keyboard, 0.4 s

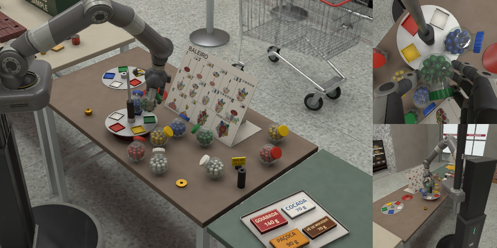R -167 1351 2081, -19 98 1, 13 2 99, 66, tips 0 -44 175, 30 45 178, 0 46 178, -30 29 176. Base. Camera 1493, -1 58 82, 100 1 0

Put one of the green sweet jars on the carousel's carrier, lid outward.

> f21 x15
